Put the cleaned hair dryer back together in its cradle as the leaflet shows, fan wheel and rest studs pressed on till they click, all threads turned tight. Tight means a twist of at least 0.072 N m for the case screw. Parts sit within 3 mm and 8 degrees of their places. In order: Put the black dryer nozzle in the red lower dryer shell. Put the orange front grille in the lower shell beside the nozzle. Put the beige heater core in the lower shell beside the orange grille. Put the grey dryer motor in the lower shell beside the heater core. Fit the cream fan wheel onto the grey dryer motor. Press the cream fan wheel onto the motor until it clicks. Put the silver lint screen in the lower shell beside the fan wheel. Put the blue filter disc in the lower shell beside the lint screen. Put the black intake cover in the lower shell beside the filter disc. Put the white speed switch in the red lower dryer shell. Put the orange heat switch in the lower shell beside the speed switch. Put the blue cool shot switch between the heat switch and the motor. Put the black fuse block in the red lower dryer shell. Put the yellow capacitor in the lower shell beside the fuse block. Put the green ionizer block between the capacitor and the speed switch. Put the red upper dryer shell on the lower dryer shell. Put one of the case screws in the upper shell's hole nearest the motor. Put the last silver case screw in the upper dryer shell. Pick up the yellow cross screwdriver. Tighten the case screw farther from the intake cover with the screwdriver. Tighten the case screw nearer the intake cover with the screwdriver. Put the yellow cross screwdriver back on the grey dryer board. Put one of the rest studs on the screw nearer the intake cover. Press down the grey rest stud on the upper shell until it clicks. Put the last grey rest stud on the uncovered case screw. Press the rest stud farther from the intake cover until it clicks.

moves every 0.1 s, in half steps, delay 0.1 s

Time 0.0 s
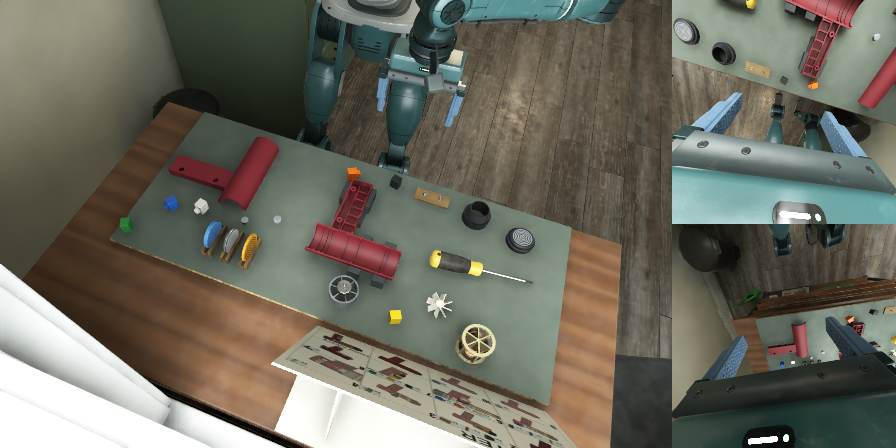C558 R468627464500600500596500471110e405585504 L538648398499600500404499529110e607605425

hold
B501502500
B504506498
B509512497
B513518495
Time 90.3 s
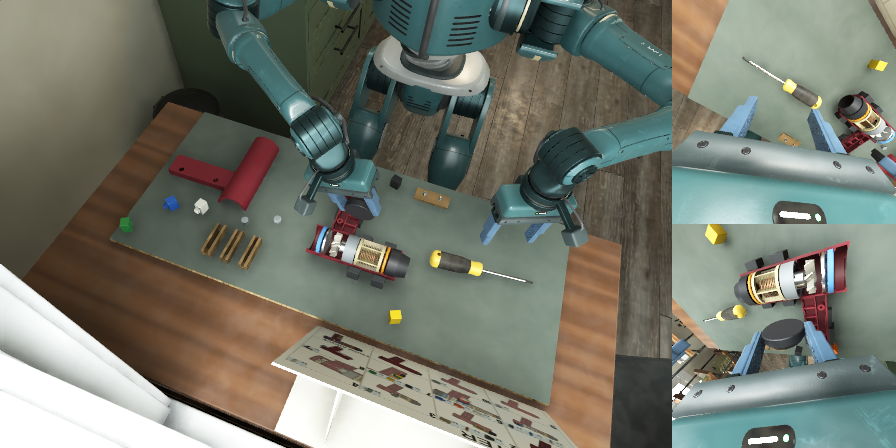C558 R515678366534594503410531531056e459623430 L579674350497600500400497491072e648627383

R462508495477426516500 L501500498
R462508495479426516500
R464508497482424517500
R464508497484422517500
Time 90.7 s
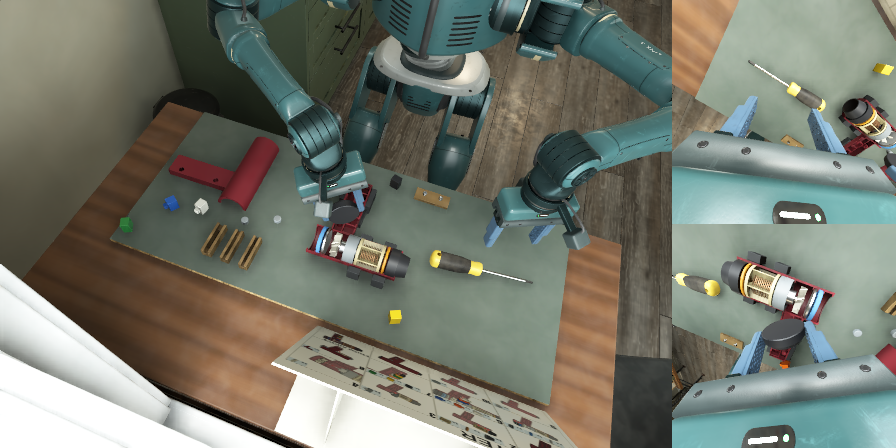C558 R507679365521598501405521475056e459623430 L580674350499600500400499491072e647627383

R464506497488424518500e500494502
R462508495490424517500e500492502
R464514497492424517500
R468524496494430516500
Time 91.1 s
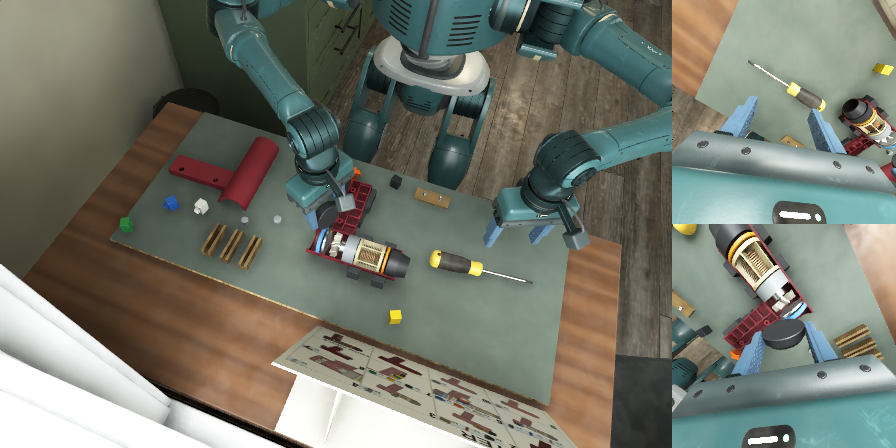C558 R499681364508600500432506427056e459623430 L580674350499600500400499491072e647627383

R475542498497450511500
R485556498498470507500
R494556500
R500542500500496500500
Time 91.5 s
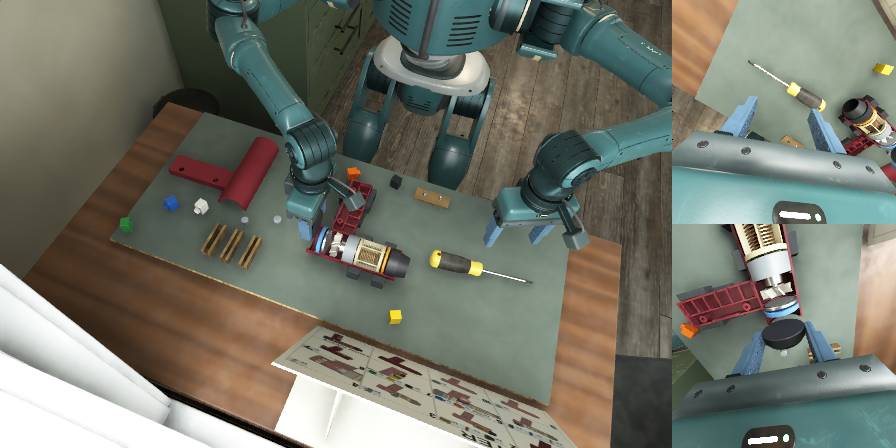C558 R494689364499600499464499407056e458626430 L580674350499600500400499491072e647627383

R500522500
R500508500
hold
hold
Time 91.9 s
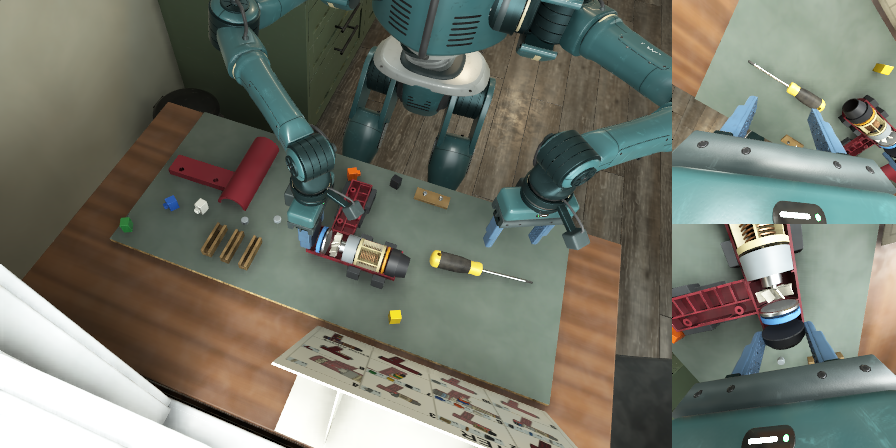C558 R494695364499600499466499406056e459629430 L580674350499600500400499491072e647627383

hold
R504498499
R508500498
R508508498500500502500
R504520499
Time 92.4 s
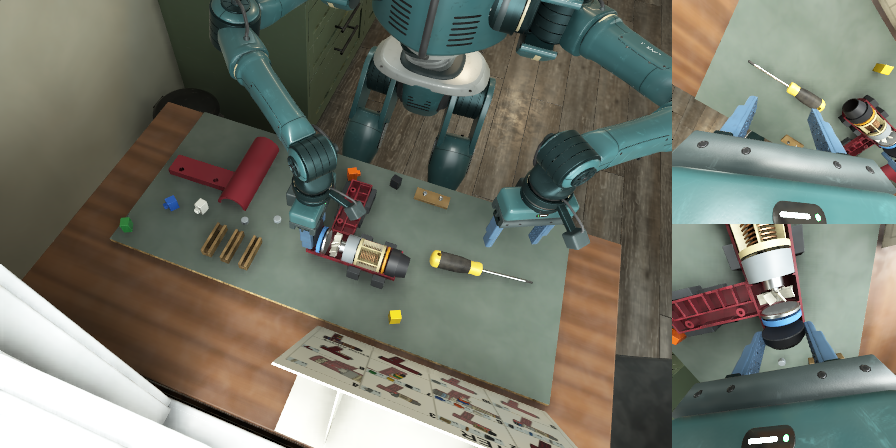C558 R494695363499600499466499406056e459629429 L580674350499600500400499491072e647627383

R500524500
R500522500
R500514500
hold
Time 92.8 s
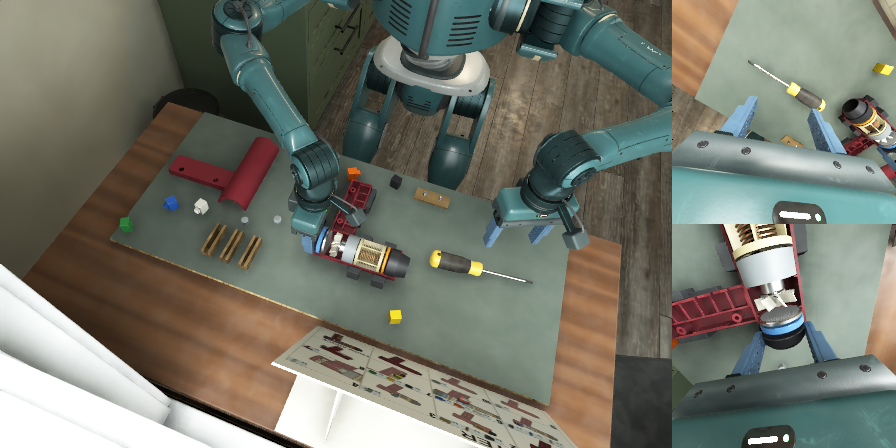C558 R495700363498600500466499406056e460631429 L580674350499600500400499491072e647627383

hold
hold
R500500500500500500512
hold
hold
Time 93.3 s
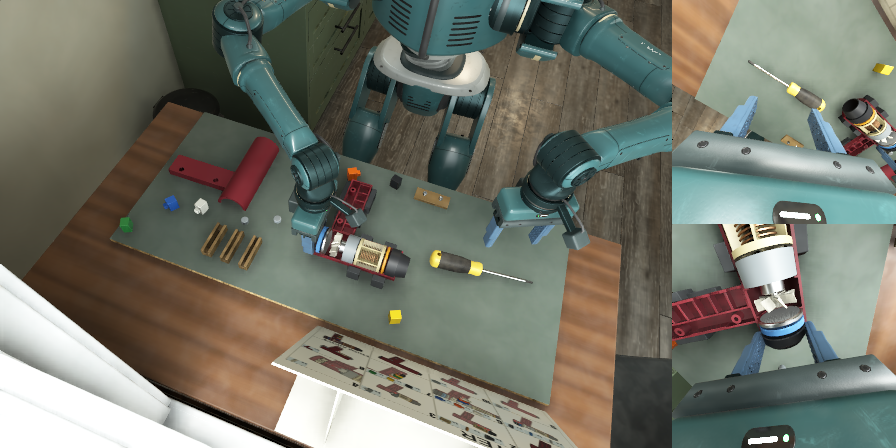C558 R495700363498600499466499406061e460631429 L580674350499600500400499491072e647627383

hold
hold
hold
R500484500
R498466500
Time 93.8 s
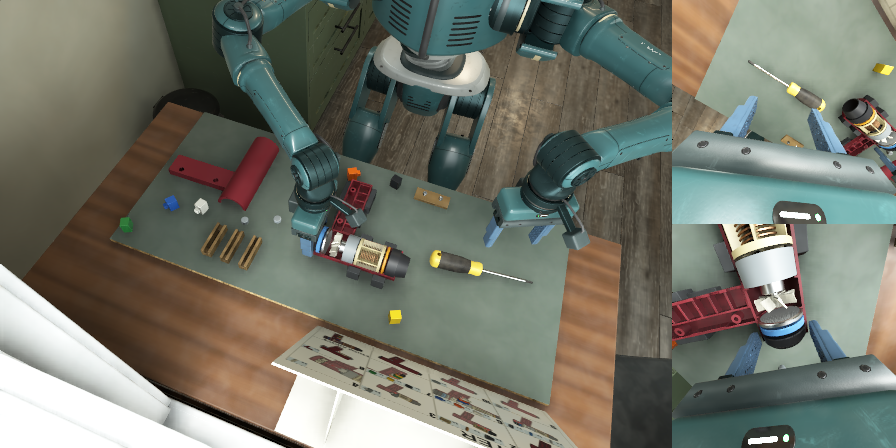C558 R495700363498600500466499406068e460631429 L580674350499600500400499491072e647627383

R486446503500502500500
R469438510500504500465
R437458520500508500500
R407486532500510500500
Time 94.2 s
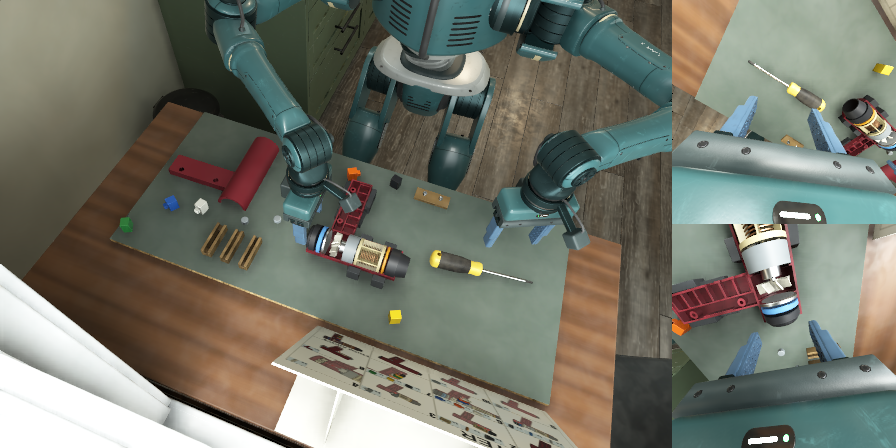C558 R491689365498600499464499407062e457626431 L580674350499600500400499491072e647627383

R390506538500512500500e439494559
R388510539500512500500
R392508536500512500500
R388508537500512500500
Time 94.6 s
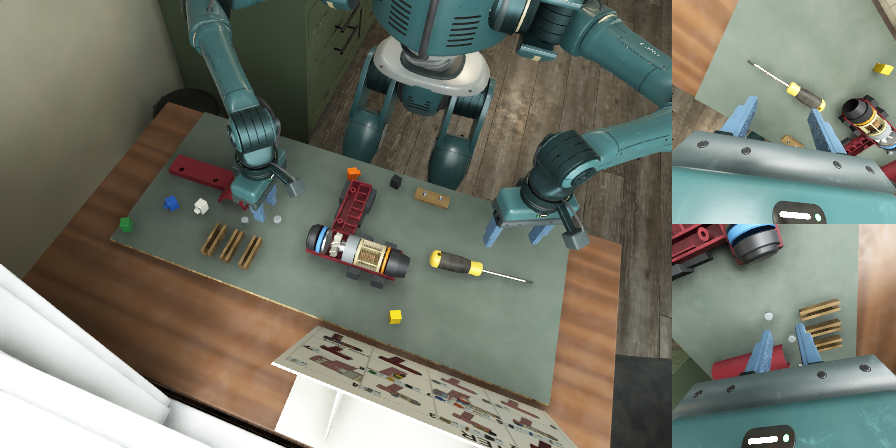C558 R468689373498600499456499410033e445625442 L580674350499600500400499491072e647627383

R388510539500512500500
R392510538500512500500
R401510533500510500500
R419512529500508500500
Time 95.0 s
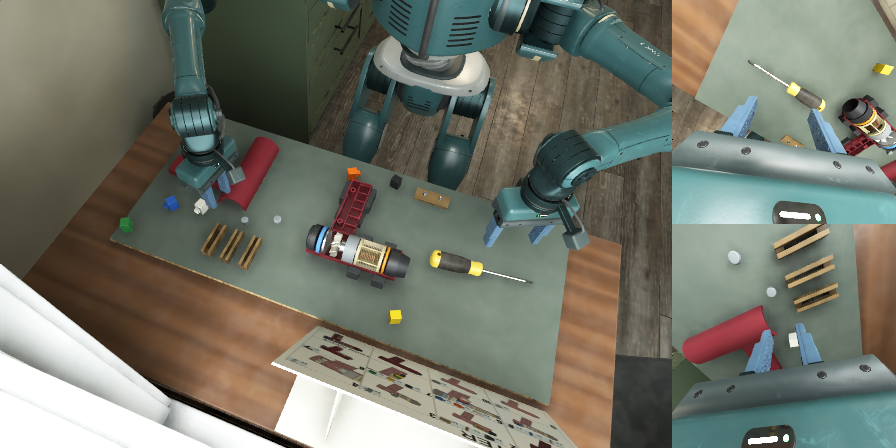C558 R445691381499600499448499414033e437627455 L580674350499600500400499491072e647627383

R449520517
R477526508
R494520501
R500508500500502502500
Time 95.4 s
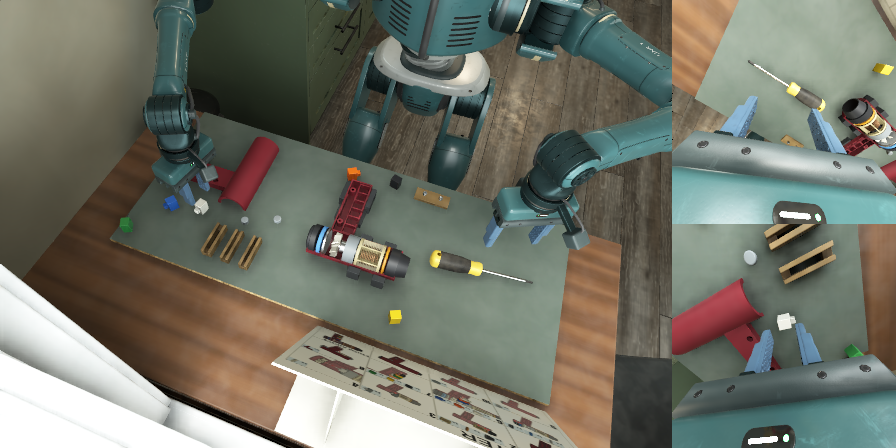C558 R435696384499600499446499416033e434629459 L580674350499600500400499491072e647627383

hold
hold
R500500500
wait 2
R500514498501500498500
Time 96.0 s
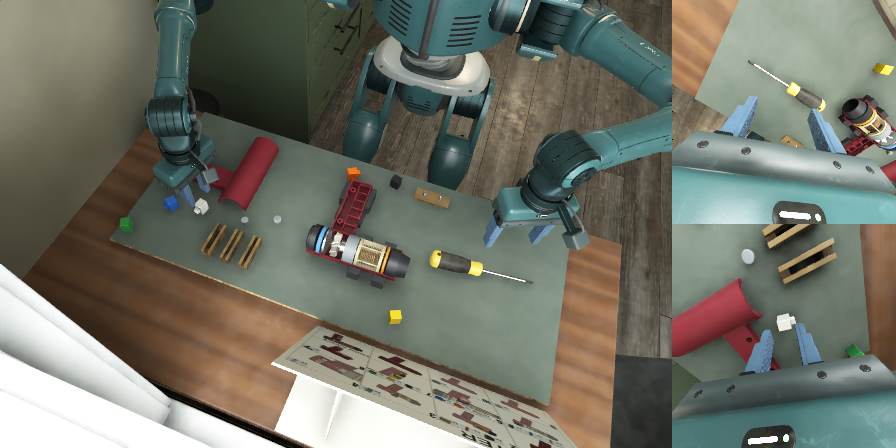C558 R435696384498600499446498416033e434630459 L580674350499600500400499491072e647627383

R500526498
R500534498
R500530500
R500520500
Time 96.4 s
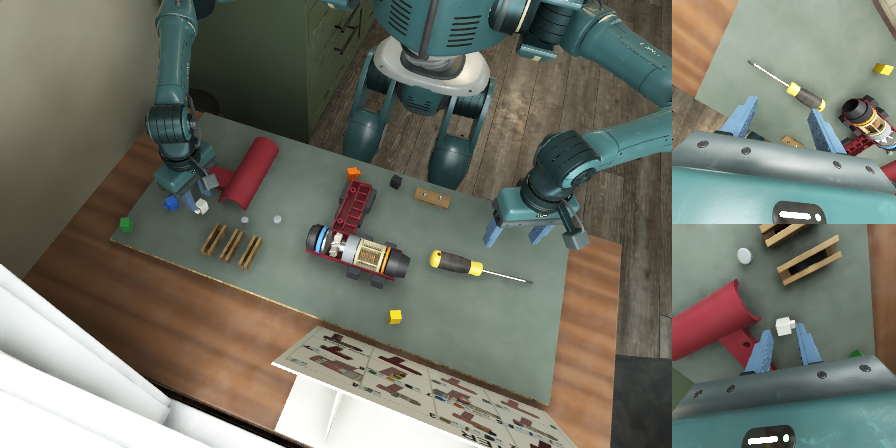C558 R435700384499600500446500416033e435632458 L580674350499600500400499491072e647627383

hold
hold
hold
R502500500500498500484
hold
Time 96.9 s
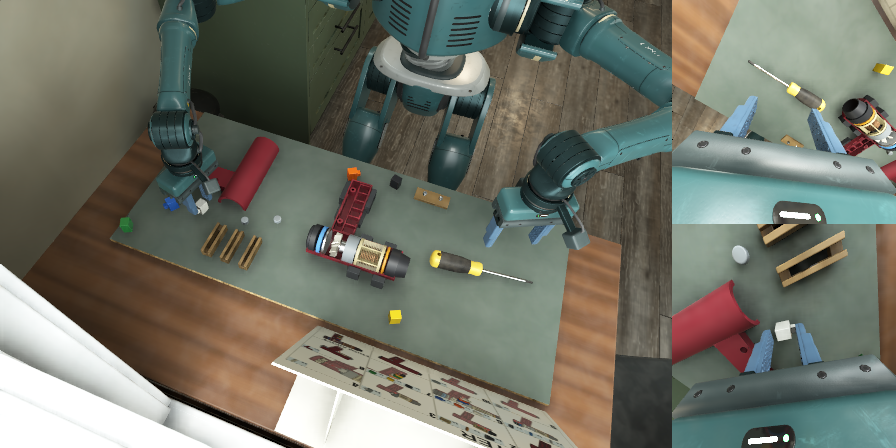C558 R435703384499600500446500416033e435633458 L580674350499600500400499491072e647627383

R500500500500500500500
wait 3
R500500500500500500496
hold
hold
R500484500
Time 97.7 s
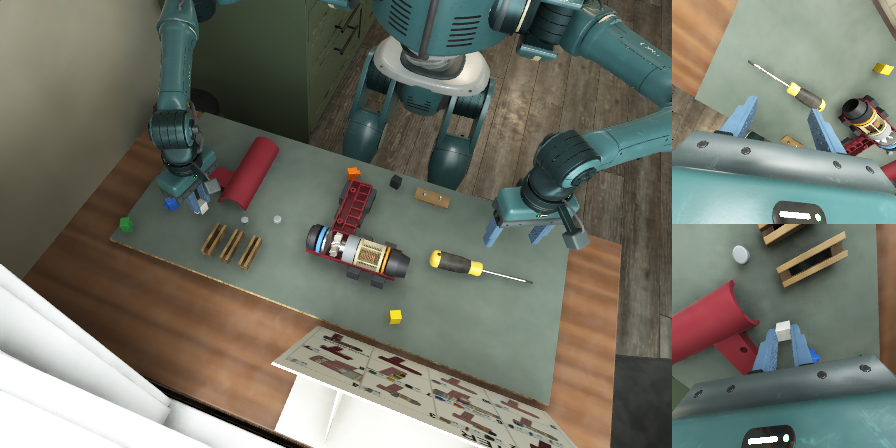C558 R435703384499600500446500416019e435633458 L580674350499600500400499491072e647627383

R502468500
R510446499500494500500e500468506
R523436500500484500500e500464502
R555448498500464500500
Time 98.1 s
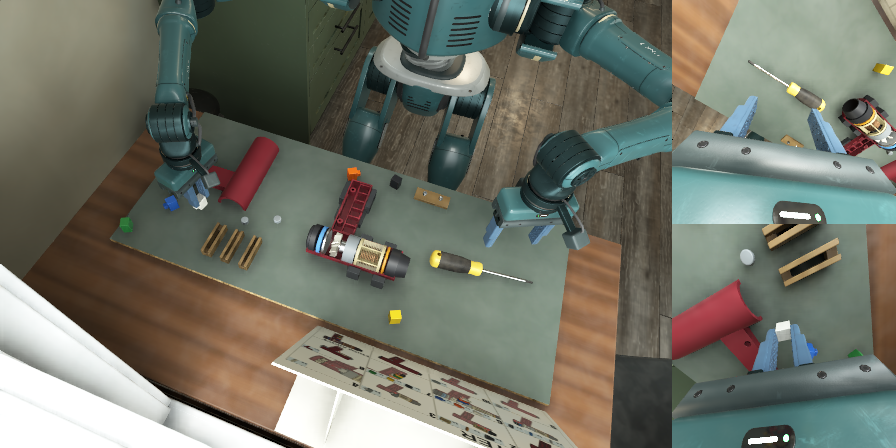C558 R436697384499600500447499415019e434630458 L580674350499600500400499491072e647627383

R587470494500444500500
R608488493500432500500
R614492494500428500500
R616496493500426500500
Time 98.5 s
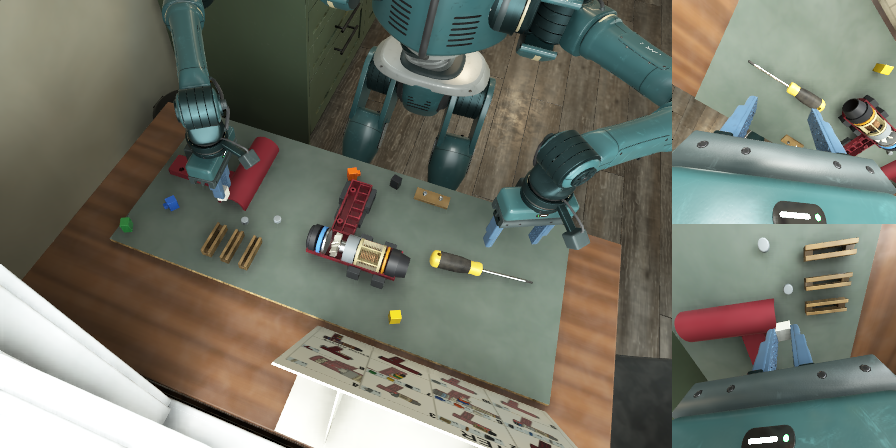C558 R452689383499600500481499402019e436626456 L580674350499600500400499491072e647627383

R616496493500426500500
R612496494502426500500
R614496494502426500500
R614498494500426500500e541492450
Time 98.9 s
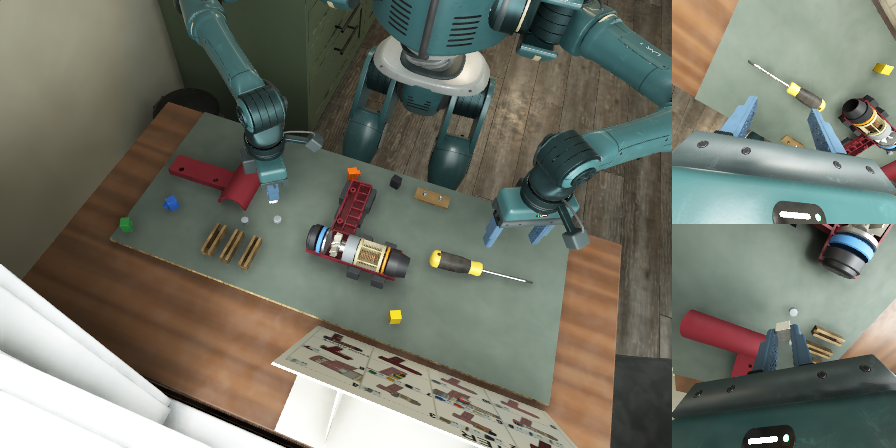C558 R477688381499600500535500406019e441625448 L580674350499600500400499491072e647627383

R614496494500426498500e547492449
R612496494500428498500
R604498494500434500500
R587508494500444500500
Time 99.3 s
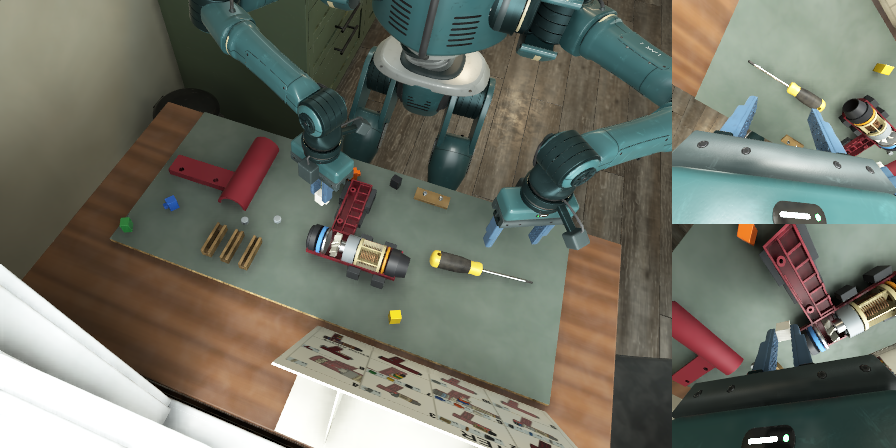C558 R501687380499600500578501438019e451624436 L580674350499600500400499491072e647627383

R567518495500458500500
R536528497500478498500
R512530499500492498500
R500522500
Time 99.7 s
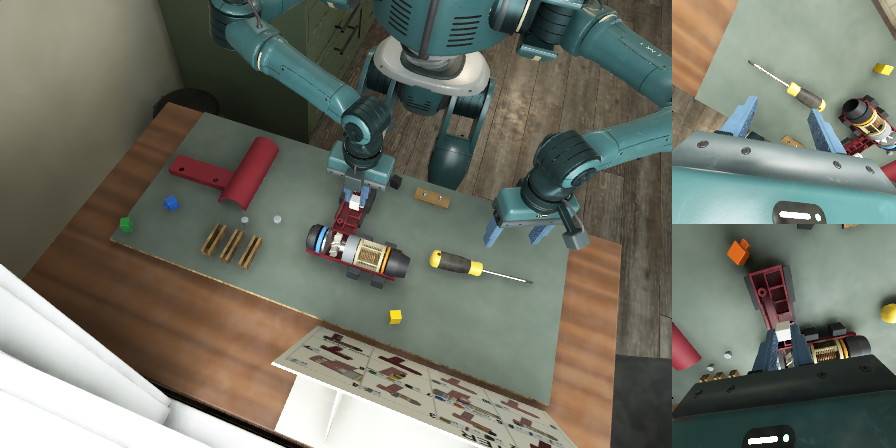C558 R515691379499600499594501465019e460626429 L580674350499600500400499491072e647627383

hold
hold
hold
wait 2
R500500502499500502500
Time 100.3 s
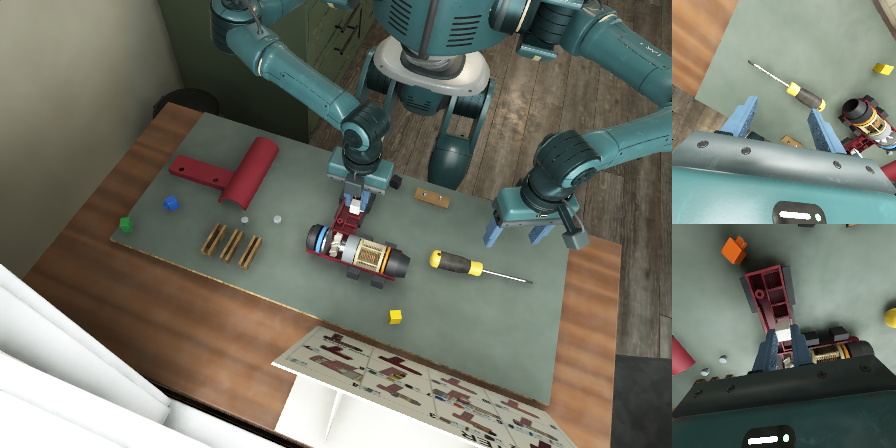C558 R515693379499600499594500466019e460628429 L580674350499600500400499491072e647627383

R500506502
R500512500500500500500
R500518500
R500518500
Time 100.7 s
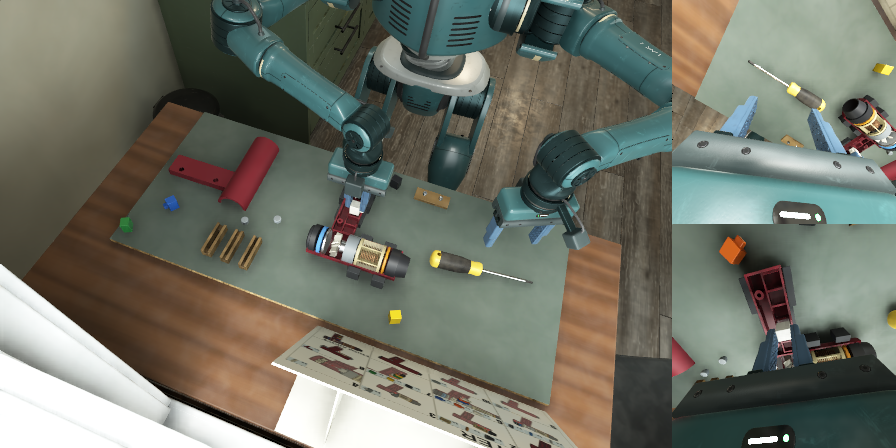C558 R515695379499600499594501466019e460628429 L580674350499600500400499491072e647627383

R500518500
R500516500
R500510500
hold
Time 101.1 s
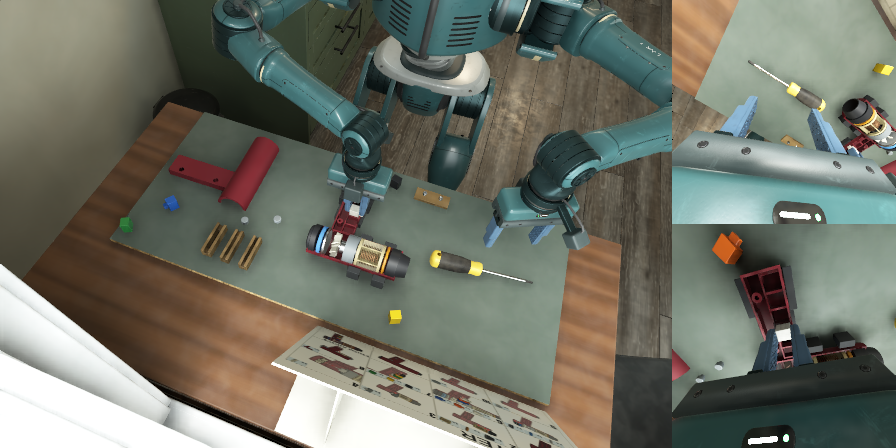C558 R515699379499600499594501466019e460630429 L580674350499600500400499491072e647627383

hold
R500500500500500500510
R500500500500500500509
hold
hold
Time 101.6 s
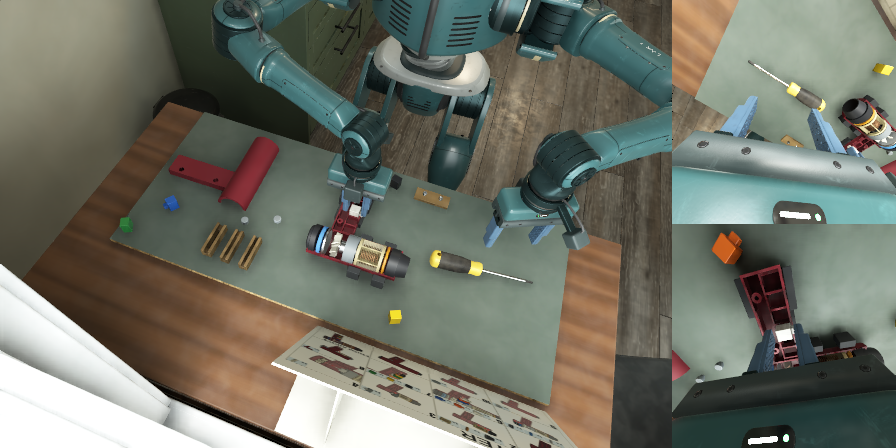C558 R515699379499600499594501466028e460630429 L580674350499600500400499491072e647627383

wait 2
R498486500
R499470504500498500504
R499466527500486500500
R500474556500470500500
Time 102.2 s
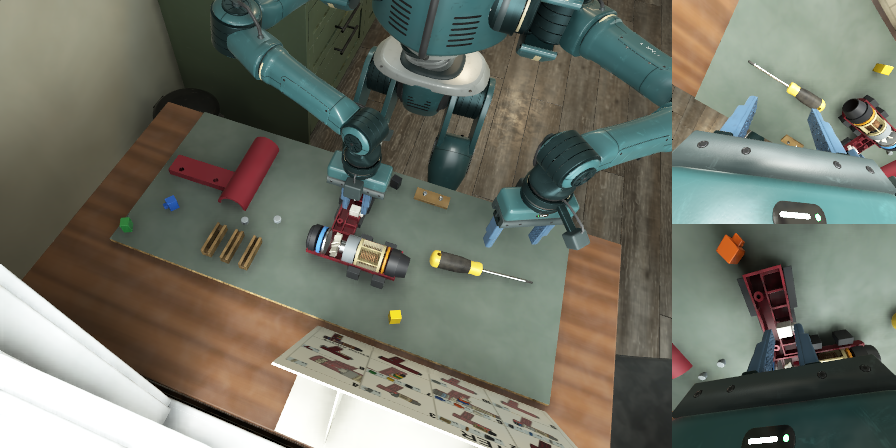C558 R515696379499600499594501466028e459629429 L580674350499600500400499491072e647627383

R497486583500454500500e461484533
R496496598500446502500e461486535
R498504596502450501500e467494531
R498508581502456500500e472500528
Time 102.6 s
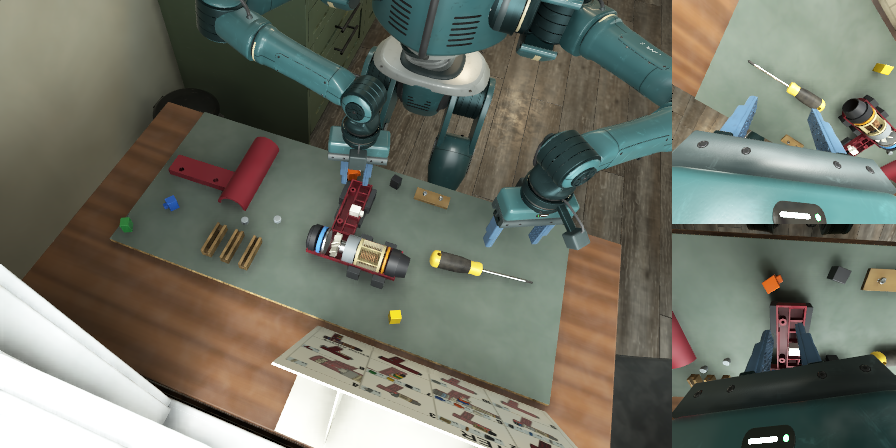C558 R515692395499600499600501495032e452626435 L580674350499600500400499491072e647627383

R498518550502472500500
R499526521500488500500
R500520506 L500500500
R500508502
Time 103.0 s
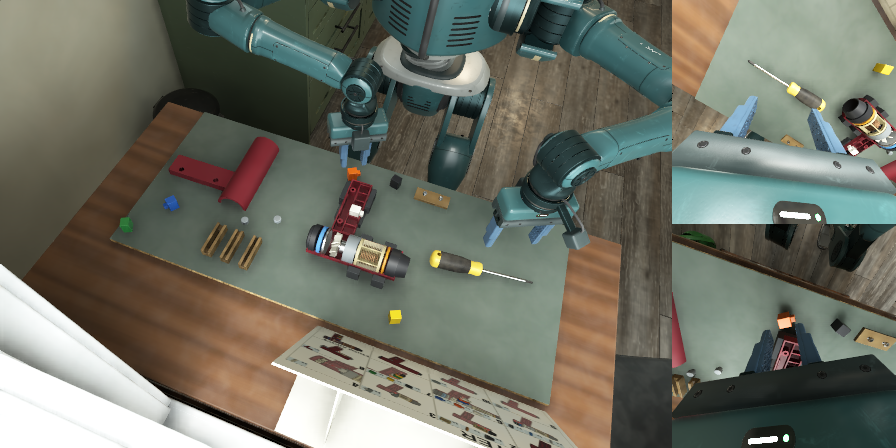C558 R515695407499600499598501517032e448627439 L580674350499600500400499491072e647627383

hold
hold
hold
R500514498502500500500
R502528500
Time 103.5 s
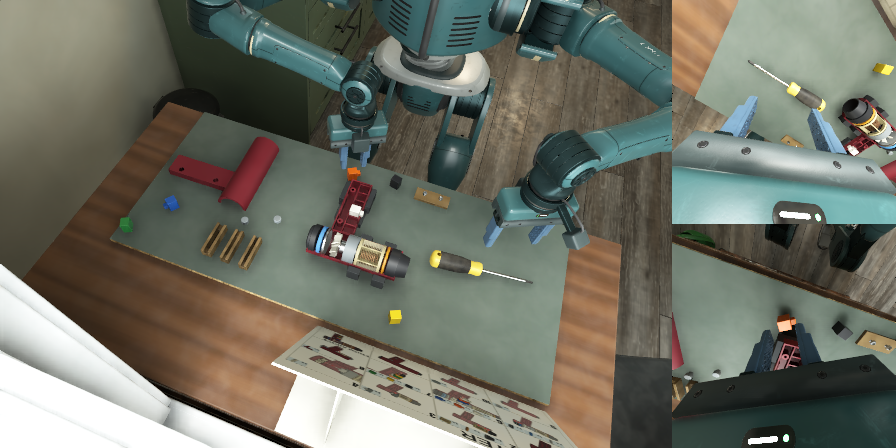C558 R515697407499600499599501517032e448627439 L580674350499600500400499491072e647627383

R502534500
R500530500
R500518500
R500506500
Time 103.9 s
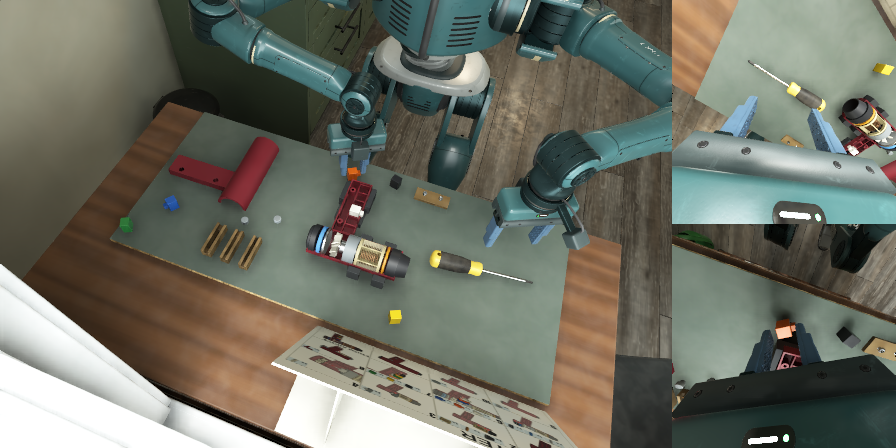C558 R515703407499600500598501517032e449631438 L580674350499600500400499491072e647627383

hold
hold
R500500500500500500484
hold
